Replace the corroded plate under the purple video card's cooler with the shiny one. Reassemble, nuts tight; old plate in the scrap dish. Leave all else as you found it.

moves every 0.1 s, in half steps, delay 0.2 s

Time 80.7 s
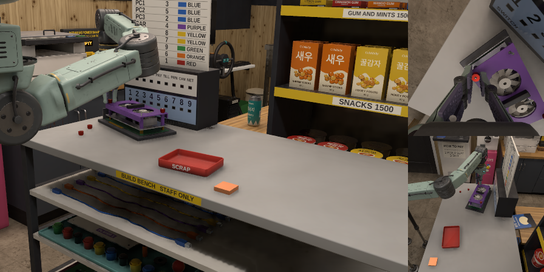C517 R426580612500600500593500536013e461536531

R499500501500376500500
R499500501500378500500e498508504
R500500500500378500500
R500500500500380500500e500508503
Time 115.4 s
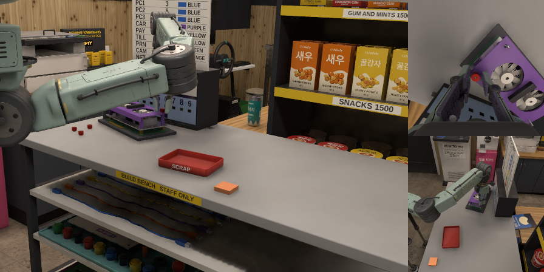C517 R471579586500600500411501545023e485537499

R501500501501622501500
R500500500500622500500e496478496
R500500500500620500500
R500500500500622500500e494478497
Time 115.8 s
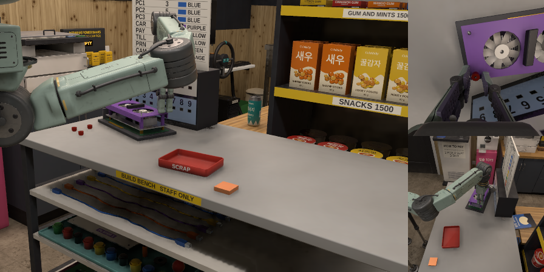C517 R472580586500600500479500598023e484534498

R500500500500624500500e493476496
R500500500500624500500e492472497
R500498500500620500500
R501500499501620501500e493478496
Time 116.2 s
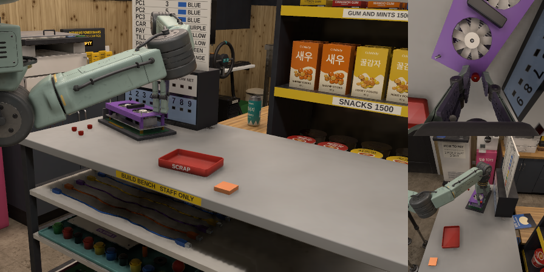C517 R472580586501600500564500577023e483529497

R501500499501622501500e499496499
R501500499500622500500
R500500500499622501500
R500500500500620500500e501504501
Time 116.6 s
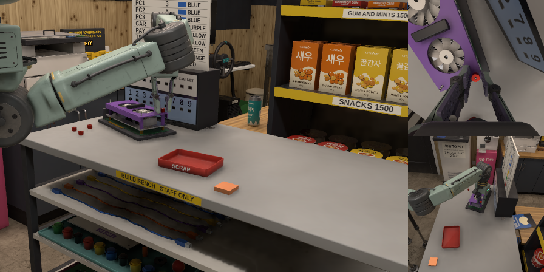C517 R472580586500600500600500509023e482527496

R500500500500624500500
R499500499500620500500
R499498499500624500500e500498500
R500500500500622500500
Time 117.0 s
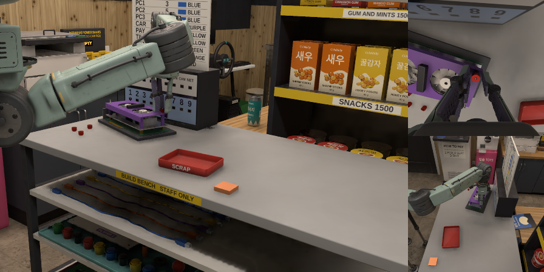C517 R472580586500600500569500428023e482526497

R500502500501622501500e504508499
R500500500501620501500
R500500500500624500500
R500500500500616500486e500502503
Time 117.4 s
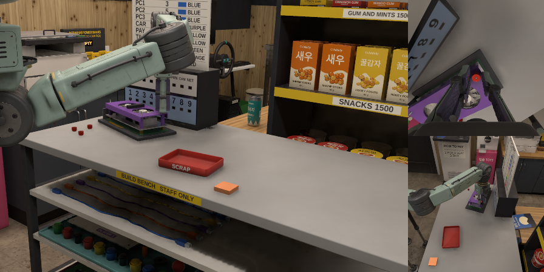C517 R472580586500600500475500403023e483527496

R500500500500570500500
R500500500500528500500
hold
hold
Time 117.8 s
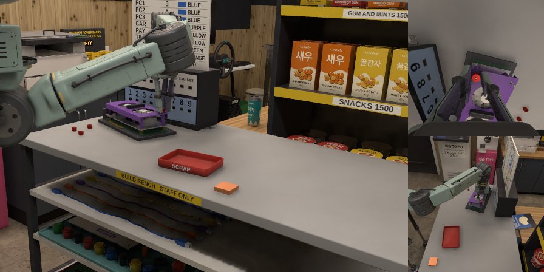C517 R472580586500600500437500423014e483527497

hold
hold
R500498500500450500500
R500498500500400500500
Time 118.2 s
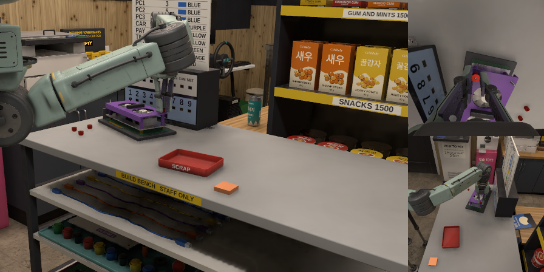C517 R471580586500600500437500423013e483527497

R501498501500378500500e508526503
R501498501501380501500
R501498501500380500500e504518502
R501498501500376500500
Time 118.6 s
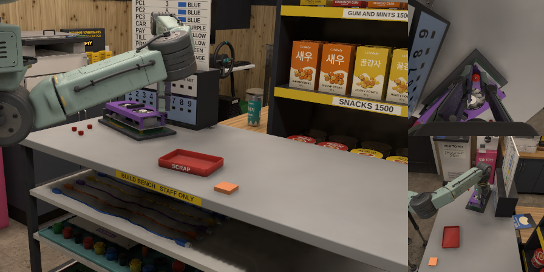C517 R472580586500600500523500403013e484532497

R501498501500380500500e503516503
R501498501500378500500
R501498501500378500500e503516503
R500498503500378500500
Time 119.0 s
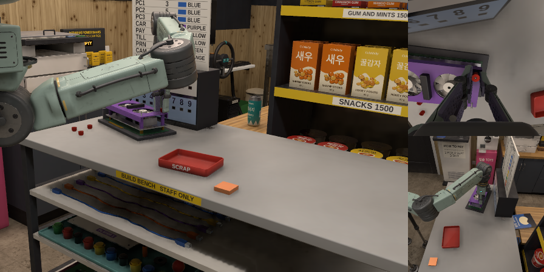C517 R472580586500600500590500457013e485536498

R500498503500378500500e501514501
R500498503501376501500e499492496
R501498501501378501500e497482497
R500500500501378499500
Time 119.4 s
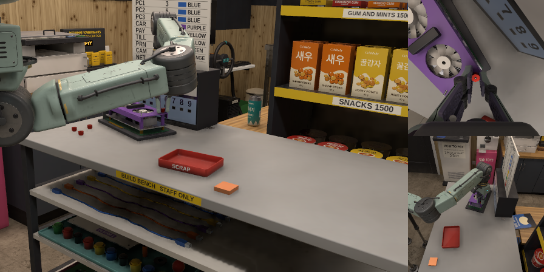C517 R472580586500600500594500533013e485538499

R499498501501380499500e501510504
R499498501500380500500e500504503
R499500501500376500500e497486497
R500500500500376500500
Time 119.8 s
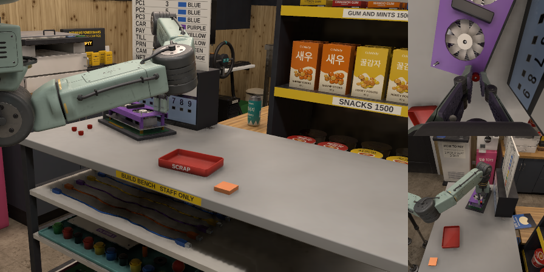C517 R472580586500600500533500594013e485538499

R500500500500380500500e501508501
R500498500500376500490
R500500500500376500500e499492499
R500500500500380500500e497482494
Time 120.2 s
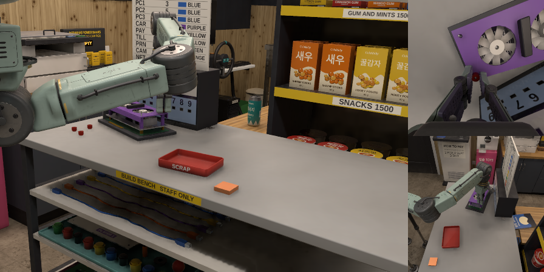C517 R471580586500600500446500584013e485539499

R500500500500378500500
R500500500500384500510e501508501
R500498500500428500509
R500500500500472500500
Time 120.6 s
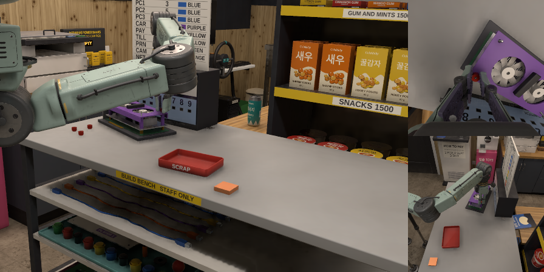C517 R471579586500600500400500505017e485539499

R500500500
R500500500500508500500
R500500500500550500500
R500500500500596500500e499488496
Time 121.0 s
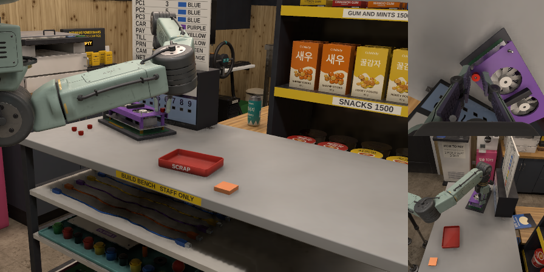C517 R471579586500600500400500507022e485539499

R500500500500618500500
R500498500500622500500e496478496
R501500501500622500500
R501500501500622500500e496480496
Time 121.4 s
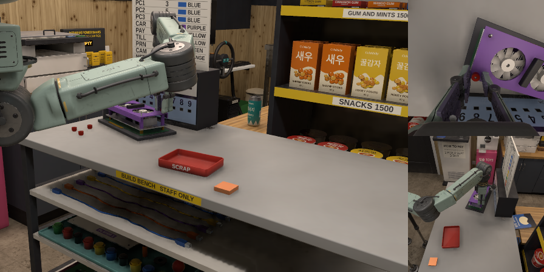C517 R471579586500600500439500579022e485536499

R500502500500624500500
R500500500500622500500e495476494
R500500500500622500500
R500498500500620500500e493476496
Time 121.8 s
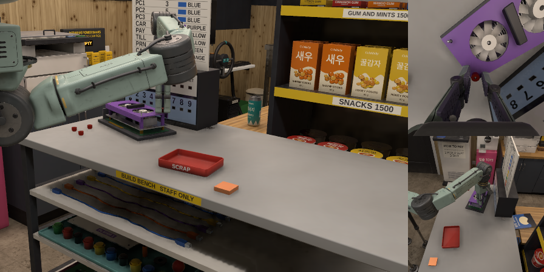C517 R472580586500600500514500599022e484532498

R501500499500620500500
R500500500500622500500e492474494
R500500500500620500500e497490497
R500498500500622500500
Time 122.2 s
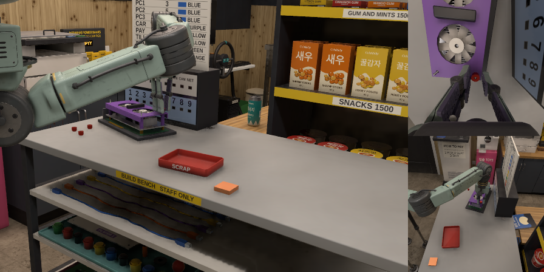C517 R472580586500600500586500551022e482527497

R501500499500620500500
R500500500500622500500e501506499
R499500499500622500500
R500500500500622500500
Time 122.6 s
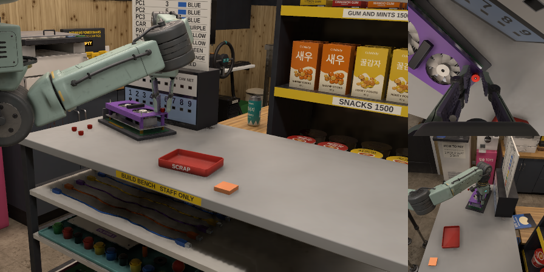C517 R472579586500600500594500465022e482526497

R500498500500624500500e501500499
R500500500500622500500
R500502500500620500500e501504499
R499500499500614500486
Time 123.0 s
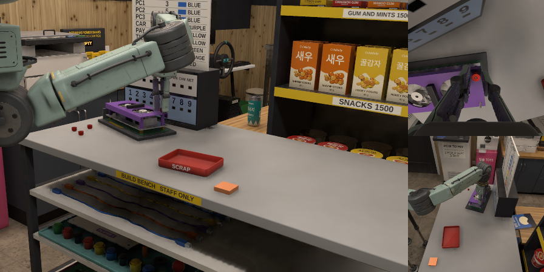C517 R472579586500600500521500402022e482526497

R499500499501576501500
hold
R500500500500506500500
hold
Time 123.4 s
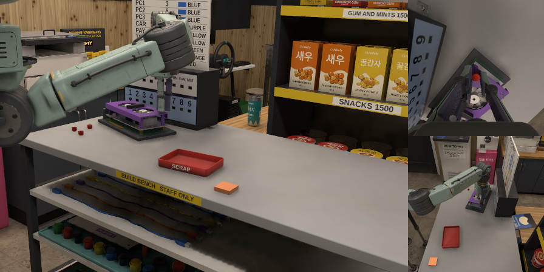C517 R471579586500600500477500403014e482526496

hold
R501500501500450500500
R501500501500400500500
R501500501500378500500e508526503
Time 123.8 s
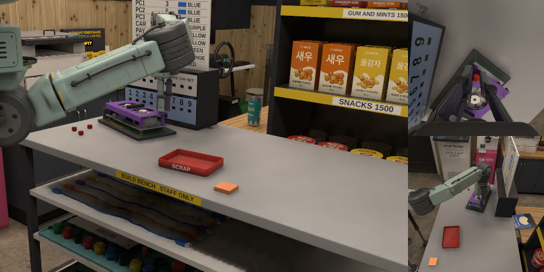C517 R471579586500600500501500400013e483527497

R501500501500378500500
R501500501500376500500e506522503
R501500501500376500500
R501500501500380500500e504520504
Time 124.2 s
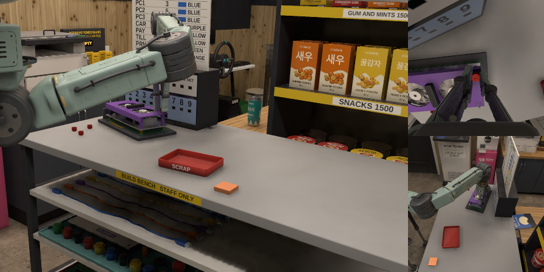C517 R472579586500600500571500430013e484533498

R501500501500378500500e503516503
R500500503500376500500
R500500503501376501500e503516503
R500500503501376501500
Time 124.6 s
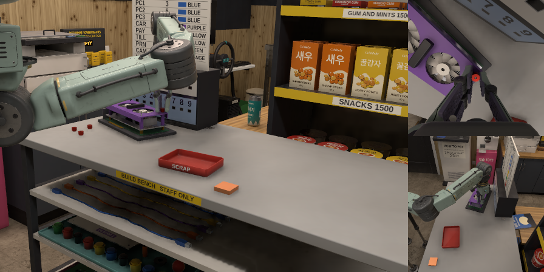C517 R472579586500600500599500511013e485537499

R499500501500378500500e501508501
R499500501501376499500e499488496
R499500501500378500500e499490496
R500500500500378500500
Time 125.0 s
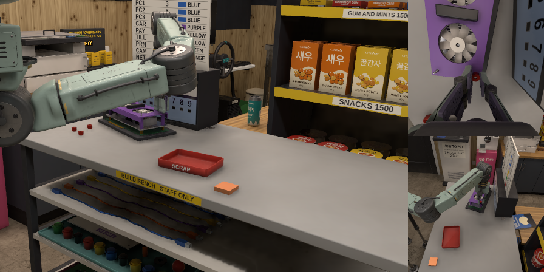C517 R472579586500600500542500591013e485537499

R500500500500380500500e503514500
R499500501500378500500e499492496
R499500501500378500500e497484494
R500500500500378500500
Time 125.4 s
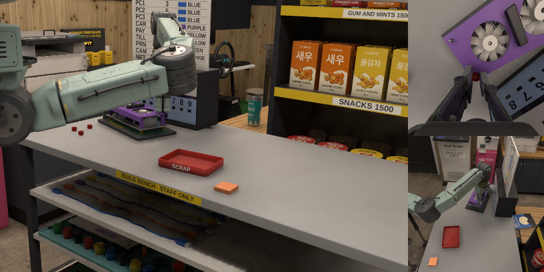C517 R471579586500600500456500590013e485538499

R500500500500376500500e503514500
R500500500500380500500e503514500
R500500500500386500510
R500500500500426500509e501506499
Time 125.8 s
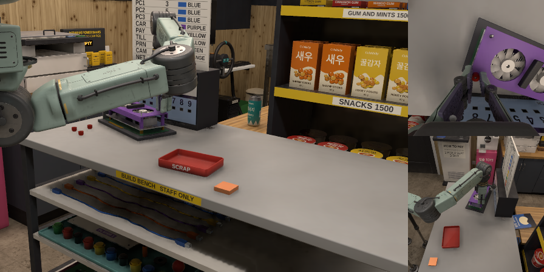C517 R471579586500600500405500533013e485539499

hold
R500500500500496500500
R500500500500508500500
R501500501500550500500
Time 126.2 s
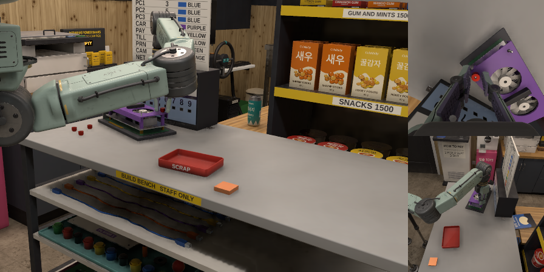C517 R471579586500600500400500500022e485540499

R500500500500596500500e499490499
R500500500500618500500
R500500500500622500500e497482494
R501500501500620500500
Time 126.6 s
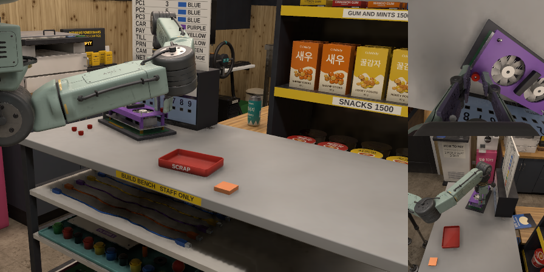C517 R471579586500600500423500564022e485539499

R501498501500622500500e496480496
R500500500501624501500
R500500500500622500500e496480493
R500500500500622500500
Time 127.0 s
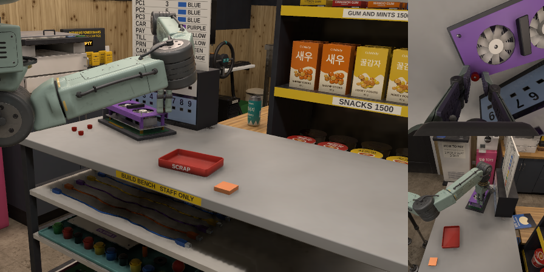C517 R472579586500600500491500600022e485535498

R500498500500624500500e495476494
R501500499500620500500
R500500500500620500500e493476496
R500500500500622500500e492472494
